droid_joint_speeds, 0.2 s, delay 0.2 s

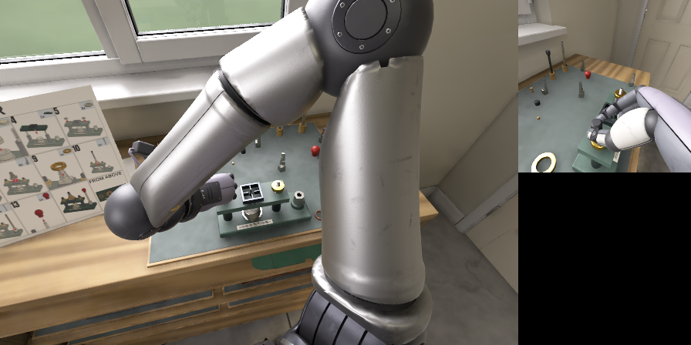R joints 155 21 35 132 104 92 28, 392 -201 963, 58 -33 -75, -49 -87 0, 3, tips 13 28 105, 13 51 105, 5 37 57, -8 35 51. Torso joints 667. Base. Head -42 48. Camera 108 -54 1338, 50 -45 -74, -67 -74 0

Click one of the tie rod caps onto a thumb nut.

[-0.09, -0.07, -0.02, -0.04, 0.02, 0.00, 0.11, 1.00, 0.000, 0.000, 0.000, 0.000, 0.000, 0.000, 0.000, 0.000, 0.000, 0.000, 0.000, 0.000, 0.000, 0.000, 0.000, 0.00, 0.00, 0.00]
